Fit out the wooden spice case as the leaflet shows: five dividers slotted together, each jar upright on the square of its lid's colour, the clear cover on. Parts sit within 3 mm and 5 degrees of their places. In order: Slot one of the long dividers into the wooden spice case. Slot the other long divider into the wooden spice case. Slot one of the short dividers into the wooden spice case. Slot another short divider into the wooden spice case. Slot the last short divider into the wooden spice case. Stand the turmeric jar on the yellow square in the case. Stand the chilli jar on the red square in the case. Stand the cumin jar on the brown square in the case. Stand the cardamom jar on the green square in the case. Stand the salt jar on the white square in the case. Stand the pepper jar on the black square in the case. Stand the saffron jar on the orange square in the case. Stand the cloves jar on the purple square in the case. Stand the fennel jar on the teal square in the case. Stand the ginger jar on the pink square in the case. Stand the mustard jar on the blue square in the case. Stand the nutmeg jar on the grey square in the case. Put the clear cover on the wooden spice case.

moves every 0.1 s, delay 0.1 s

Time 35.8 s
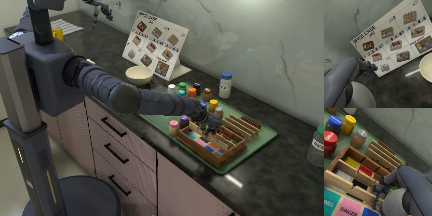C535 R549723521504600503581495559000t515539624i524553625m506555625r490542556l478542551e475639459 L426657666500600500437500422096t515512623i521394624m504394625r487393622l472396602e343641679

R500504500
R500505499
R500505499500500499500
R499505500501500499500
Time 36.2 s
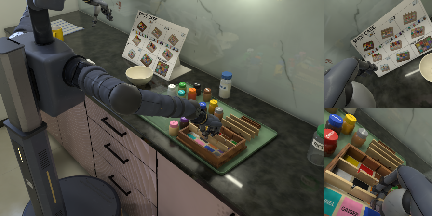C535 R549725521505600504581494558000t515539624i524553625m506555625r490542556l478542551e475639459 L426657666500600500437500422096t515512623i521394624m504394625r487393622l472396602e343641679

R499505500
R500505500
R500505500t502513496i497492497m500492496r500501500
R500505500
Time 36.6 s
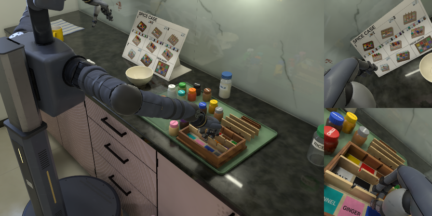C535 R549727521505600505581493558000t515539624i524553625m506555625r490542556l478542551e476640459 L426657666500600500437500422096t515512623i521394624m504394625r487393622l472396602e343641679

R500505500
R500504500
R500503500
hold
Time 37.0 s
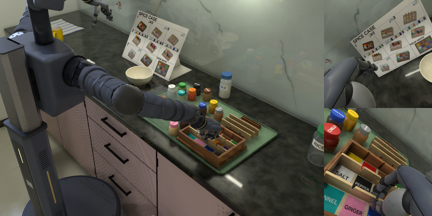C535 R549730521505600505581493558000t515539625i523553625m507554625r490543556l478542551e477641460 L426657666500600500437500422096t515512623i521394624m504394625r487393622l472396602e343641679

hold
Rt502510497i499494498m499495498
R500500500500499500500t501503499i500498499m500498499
R500500500500500500500t500499500i500501500m500501500
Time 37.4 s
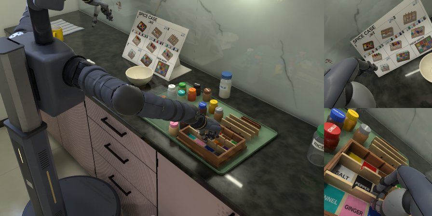C535 R549730521505600505581493559000t515539625i523553626m506555625r490543556l478542551e477641460 L426657666500600500437500422096t515512623i521394624m504394625r487393622l472396602e343641679

Rt500498500i500502500m500502500
Rt500497500i500503500m500503500
R500498500t500496500i499504500m500504500
R500493500i500505500r500498503l500498504
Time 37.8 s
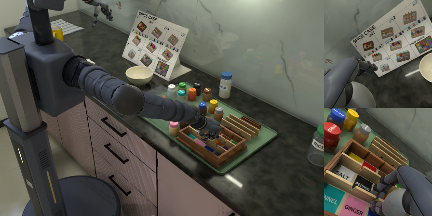C535 R549730521505600505581493558006t515536625i523556626m506557625r490543556l478542551e477641460 L426657666500600500437500422096t515512623i521394624m504394625r487393622l472396602e343641679

R500486500r500499503l500499503e493498496
R501481501i501502500r500498506l501498505
R504479504r500500504l501500503
R515485510r500500504l500500503
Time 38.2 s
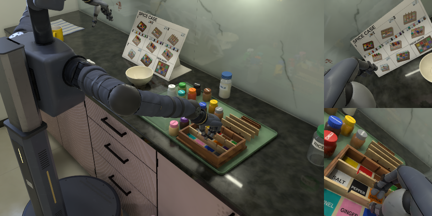C535 R550723522505600505581493558012t515533625i523560626m506560625r490541561l478540555e475640459 L426657666500600500437500422096t515512623i521394624m504394625r487393622l472396602e343641679

R527492518499499501500r500500502l500500502
R535497525498498501500r500500502
R540498528498498501500r500500502l501500501
R542499528499498501500l501500501
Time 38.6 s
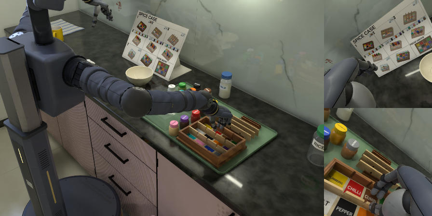C535 R562720530504600503580495560012t515533625i524560626m506560625r490541564l478540558e483645463 L426657666500600500437500422096t515512623i521394624m504394625r487393622l472396602e343641679

R542500528499498501500r500499501
R542502529499498501500l500499501
R541504528498498500500
R537505525498498500500
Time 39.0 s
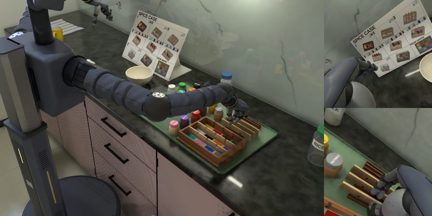C535 R581720543501600502578498563012t515533625i524560626m506560625r490540566l479539559e498658476 L426657666500600500437500422096t515512623i521394624m504394625r487393622l472396602e343641679

R531507521499498500500
R521508514499499500500
R511508508
R505504503
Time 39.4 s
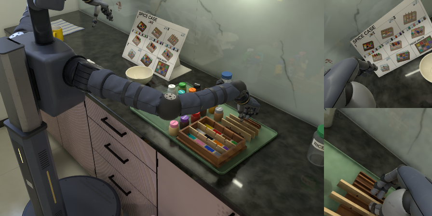C535 R592724551499600500576501565012t515533625i524560626m506560625r490540566l478539559e508668492 L426657666500600500437500422096t515512623i521394624m504394625r487393622l472396602e343641679

hold
hold
hold
R500504500
R500508500
